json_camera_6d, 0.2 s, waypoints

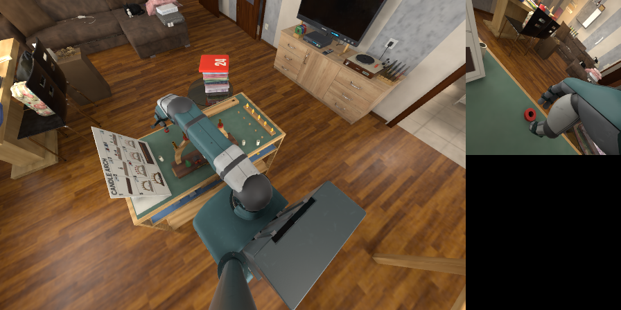R -450 -188 1022, 0 50 87, -67 -64 36, 39, tips 15 20 124, 24 74 126, 7 74 125. Base. Camera 1624, 0 -50 -87
{"arm": {"position": [-0.450, -0.188, 1.022], "rotation": [-0.740, 0.584, -0.335, -0.673, -0.644, 0.365], "gripper": 0.039, "thumb": [0.015, 0.020, 0.124], "index": [0.024, 0.074, 0.126], "middle": [0.007, 0.074, 0.125]}, "base": [0.000, 0.000, 0.000]}

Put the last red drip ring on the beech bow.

{"arm": {"position": [-0.453, -0.187, 1.033], "rotation": [-0.740, 0.584, -0.334, -0.673, -0.644, 0.365], "gripper": 0.039, "thumb": [0.015, 0.021, 0.124], "index": [0.024, 0.074, 0.126], "middle": [0.007, 0.074, 0.125]}, "base": [0.000, 0.000, -0.001]}
